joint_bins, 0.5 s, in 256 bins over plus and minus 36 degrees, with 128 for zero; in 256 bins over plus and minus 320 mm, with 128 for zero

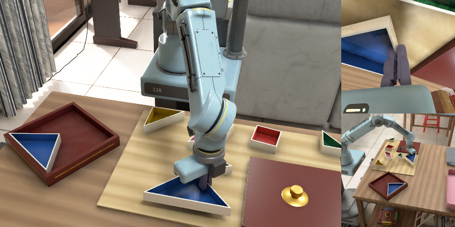R joints -14 50 8 81 -24 59 -37, 632 192 56, -1 0 -100, -71 70 1, 2. Torso joints 483. Camera 1252 257 718, -78 -19 -60, -24 97 1

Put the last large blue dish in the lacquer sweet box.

162 102 141 164 122 119 73 0 128
